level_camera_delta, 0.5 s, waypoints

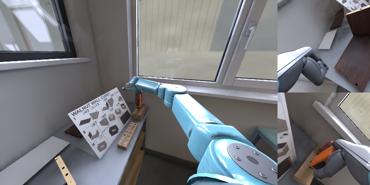R -6 381 692, 0 100 -1, 32 1 95, 63, tips 15 8 124, 21 85 126, 4 86 125. L -430 386 -29, 0 100 0, 57 0 -82, 0, tips 21 -44 80, 18 -46 124, 6 -43 74. Base. Head -50 23. Camera 1325, 0 40 92, 100 0 0

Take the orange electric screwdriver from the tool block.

R500502500500500500495t500504500i500496500m500496500 L500500500t501499501i500498501m500500500 B500500500 E500500
